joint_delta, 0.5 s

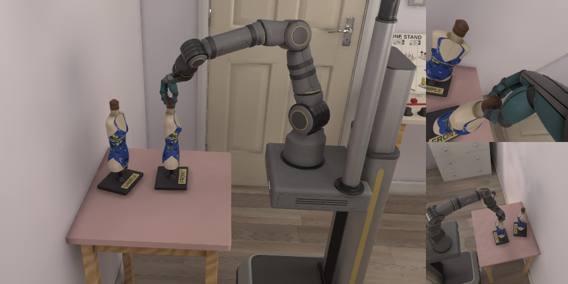R joints 45 14 66 96 -51 71 84, 504 11 1038, 1 1 -100, 63 -77 0, 19, tips 12 23 104, 21 53 105, 7 56 105. Torso joints 484. Base. Camera 343 1286 1627, 1 -87 -50, -100 -3 3

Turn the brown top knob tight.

R366579428416449663667485t504530487i497486494m498483492
